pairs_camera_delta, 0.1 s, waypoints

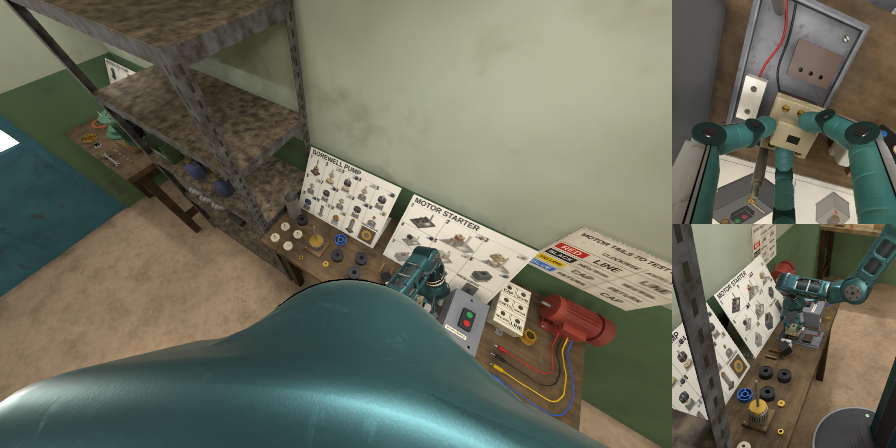R 316 269 829, 0 55 83, -73 -57 38, 27, tips 0 -18 151, 21 12 152, -20 11 152. Base. Camera 912, 0 -52 -86

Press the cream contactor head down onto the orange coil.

position x=+0 y=-2 z=-3 rotation rx=+0.4 ry=-0.7 rz=+0.4 grip=+2 thumb thumb_x=+0 thumb_y=-1 thumb_z=+0 index index_x=+0 index_y=+0 index_z=-1 middle middle_x=+0 middle_y=+0 middle_z=-1 | base forward=+1 left=+0 turn_left=+0.0
